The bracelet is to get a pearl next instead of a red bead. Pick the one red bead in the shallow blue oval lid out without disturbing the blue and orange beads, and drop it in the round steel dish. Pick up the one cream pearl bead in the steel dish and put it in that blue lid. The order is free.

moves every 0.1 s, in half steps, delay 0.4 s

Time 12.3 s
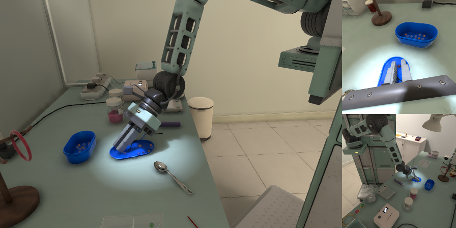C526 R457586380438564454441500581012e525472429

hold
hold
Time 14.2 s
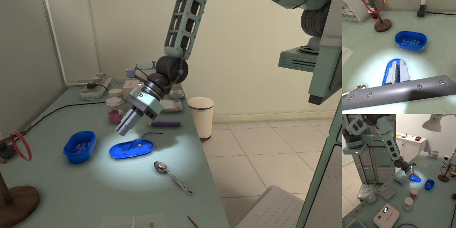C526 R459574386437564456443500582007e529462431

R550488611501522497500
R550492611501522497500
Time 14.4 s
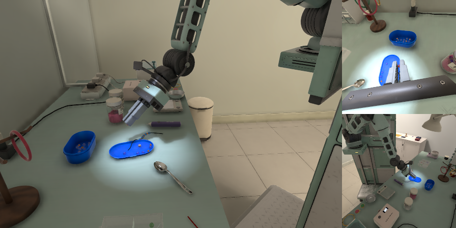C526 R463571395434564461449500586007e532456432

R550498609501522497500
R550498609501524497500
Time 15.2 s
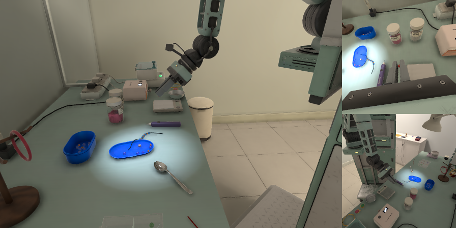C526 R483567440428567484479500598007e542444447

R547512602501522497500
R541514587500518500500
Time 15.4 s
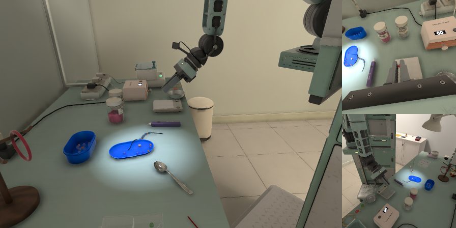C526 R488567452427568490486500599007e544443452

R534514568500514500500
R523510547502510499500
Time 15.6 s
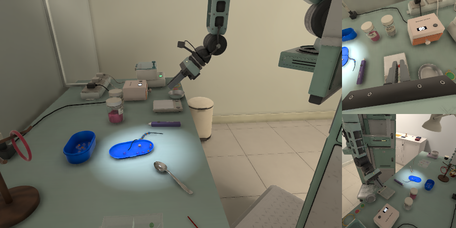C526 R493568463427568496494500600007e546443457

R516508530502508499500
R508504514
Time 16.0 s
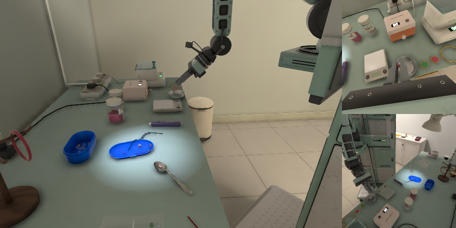C526 R501571480427569504506500600007e548446467

hold
hold
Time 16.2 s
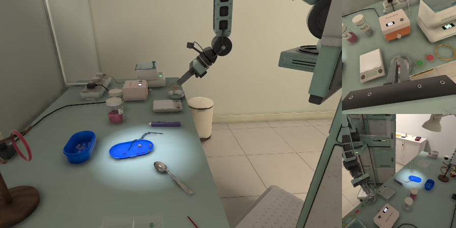C526 R502572482428569506509500600007e548446469

hold
R499498496
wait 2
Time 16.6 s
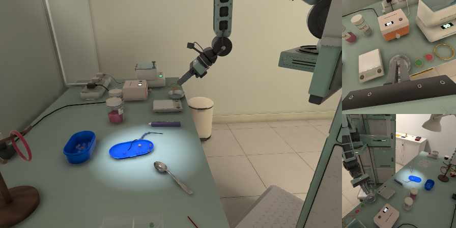C526 R502572483428569507509500600007e548447469

hold
R506508500
R508520499499500498500
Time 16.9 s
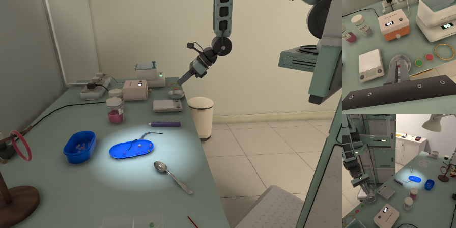C526 R502572482428569507509500600007e548447469

R500536500499502498500
R485544500
R477542501
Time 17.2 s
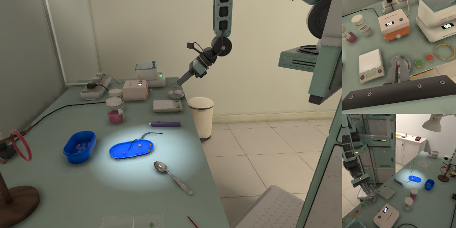C526 R502572482428569507509500600007e548447469

R478530500
R486520501
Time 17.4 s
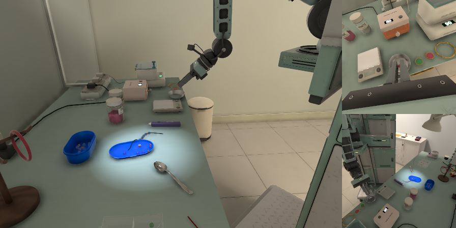C526 R503575482428569506509500600007e547448469

R489512500500500500510
R496506500500500500507
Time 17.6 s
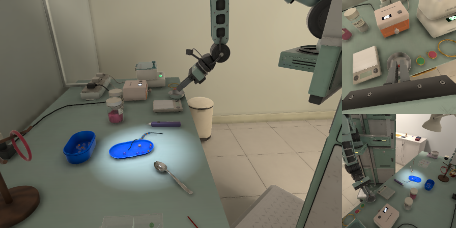C526 R501580482428569507509500600007e544453470

hold
hold
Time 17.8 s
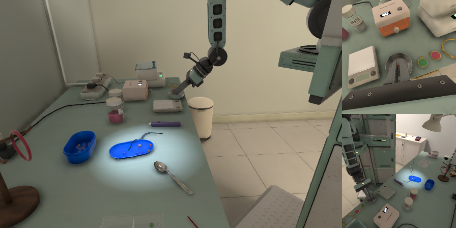C526 R499583483428569507509500600007e541456471

hold
hold
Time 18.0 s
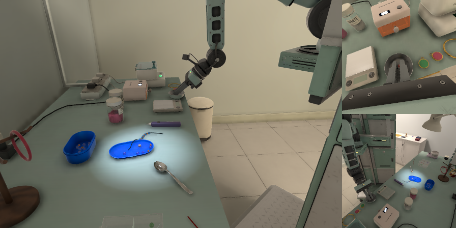C526 R498584483428569507509500600007e540458471

hold
hold
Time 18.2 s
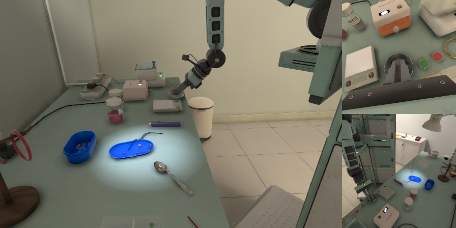C526 R498584483428569507509500600014e540458471

hold
hold
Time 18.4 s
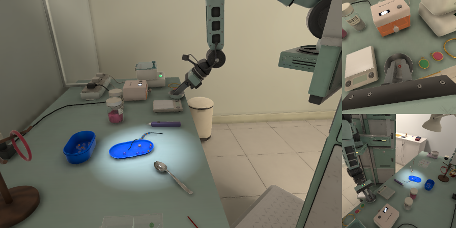C526 R498584483428569507509500600014e540458471

hold
hold
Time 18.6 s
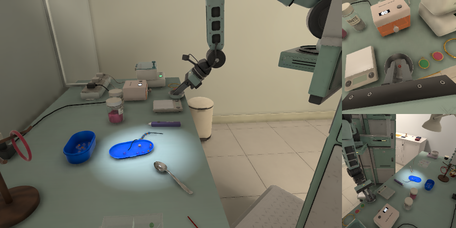C526 R498584483428569507509500600014e540458471

R506482500
R514464499500500500536
R525434497
R533414496
R535406495
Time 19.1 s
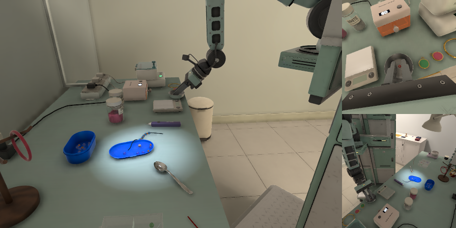C526 R498584483428570507509500600014e540458471

R533414496
R522436496
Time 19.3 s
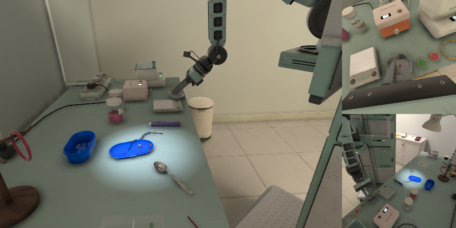C526 R500579483428570507509500600014e542455470

R514458499
R508480499
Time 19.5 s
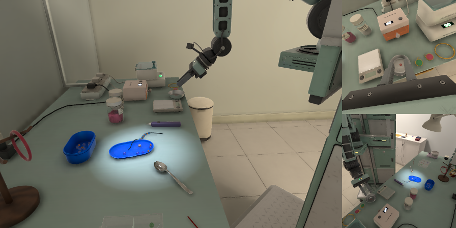C526 R503570483428569507510500600041e547447469

hold
hold
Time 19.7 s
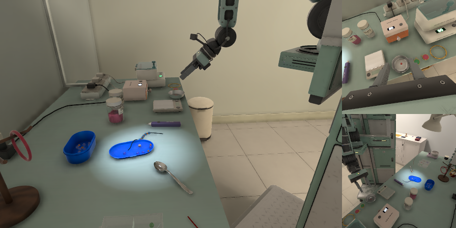C526 R506562482428569507509500600050e555438466

R499498498
hold
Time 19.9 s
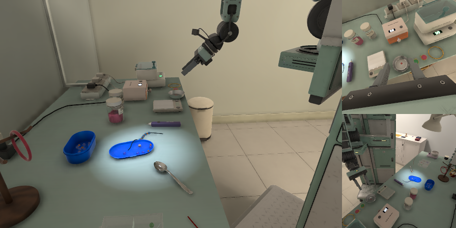C526 R507558482428570507510500600050e559434465

hold
hold
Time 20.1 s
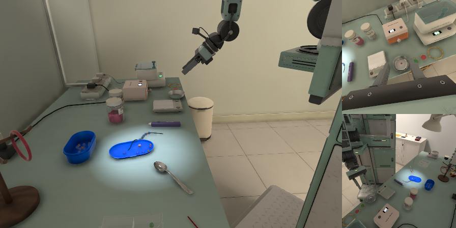C526 R507558482428570507509500600050e560434465

hold
hold
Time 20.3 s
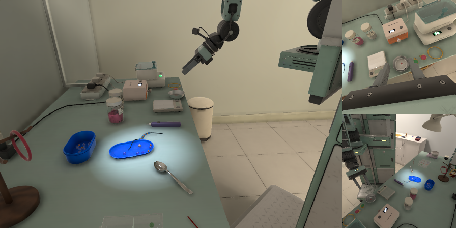C526 R507558482428570507509500600050e560434465

hold
hold
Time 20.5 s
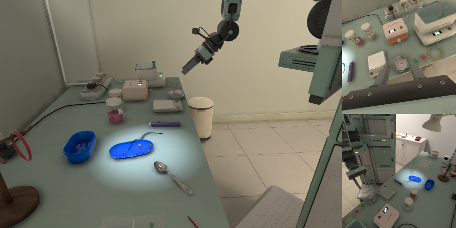C526 R507558482428570507509500600050e560434465

hold
hold
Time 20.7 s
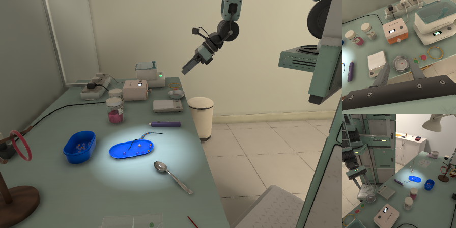C526 R507558482428570507509500600050e560434465

done
